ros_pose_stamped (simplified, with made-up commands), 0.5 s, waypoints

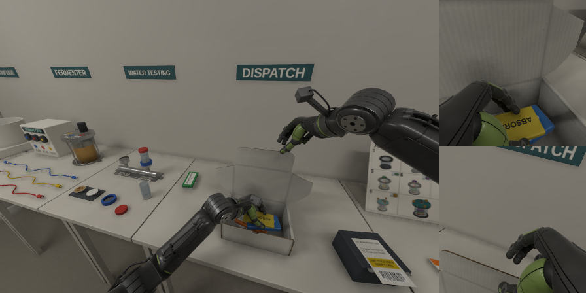R 585 -55 1132, 19 45 -88, 98 -1 20, 35, tips 15 22 125, 24 72 125, 6 72 125, -10 40 67, -21 39 59. L 524 -21 862, 8 -60 -80, -100 0 -10, 43, tips 18 -16 124, 23 -68 125, 6 -81 126, -10 -42 56, -22 -42 51. Base. Camera 111 24 1341, 86 24 -44, 27 -96 0
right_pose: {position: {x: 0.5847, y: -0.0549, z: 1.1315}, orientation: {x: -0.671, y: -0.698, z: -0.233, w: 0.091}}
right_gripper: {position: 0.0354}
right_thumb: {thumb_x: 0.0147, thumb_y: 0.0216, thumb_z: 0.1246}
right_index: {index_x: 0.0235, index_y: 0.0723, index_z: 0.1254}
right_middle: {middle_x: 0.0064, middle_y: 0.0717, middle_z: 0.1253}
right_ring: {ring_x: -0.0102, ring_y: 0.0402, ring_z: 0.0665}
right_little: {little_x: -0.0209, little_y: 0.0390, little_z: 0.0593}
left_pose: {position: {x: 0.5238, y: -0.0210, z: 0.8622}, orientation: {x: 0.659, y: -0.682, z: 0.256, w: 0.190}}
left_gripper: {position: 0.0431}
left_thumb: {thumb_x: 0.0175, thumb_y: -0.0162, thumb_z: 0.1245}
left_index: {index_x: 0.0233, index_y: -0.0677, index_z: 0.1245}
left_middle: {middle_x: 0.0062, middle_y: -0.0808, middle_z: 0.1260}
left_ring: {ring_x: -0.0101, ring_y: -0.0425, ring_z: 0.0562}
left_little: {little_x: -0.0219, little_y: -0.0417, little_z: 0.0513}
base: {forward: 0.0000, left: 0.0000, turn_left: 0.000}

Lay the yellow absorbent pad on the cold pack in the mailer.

right_pose: {position: {x: 0.5848, y: -0.0554, z: 1.1307}, orientation: {x: -0.670, y: -0.699, z: -0.234, w: 0.089}}
right_gripper: {position: 0.0346}
right_thumb: {thumb_x: 0.0146, thumb_y: 0.0219, thumb_z: 0.1247}
right_index: {index_x: 0.0235, index_y: 0.0718, index_z: 0.1260}
right_middle: {middle_x: 0.0063, middle_y: 0.0720, middle_z: 0.1258}
right_ring: {ring_x: -0.0097, ring_y: 0.0402, ring_z: 0.0652}
right_little: {little_x: -0.0210, little_y: 0.0390, little_z: 0.0589}
left_pose: {position: {x: 0.5233, y: -0.0207, z: 0.8587}, orientation: {x: 0.660, y: -0.681, z: 0.255, w: 0.190}}
left_gripper: {position: 0.0521}
left_thumb: {thumb_x: 0.0179, thumb_y: -0.0113, thumb_z: 0.1247}
left_index: {index_x: 0.0235, index_y: -0.0721, index_z: 0.1244}
left_middle: {middle_x: 0.0063, middle_y: -0.0855, middle_z: 0.1260}
left_ring: {ring_x: -0.0100, ring_y: -0.0419, ring_z: 0.0558}
left_little: {little_x: -0.0215, little_y: -0.0417, little_z: 0.0513}
base: {forward: -0.0001, left: -0.0001, turn_left: 0.001}
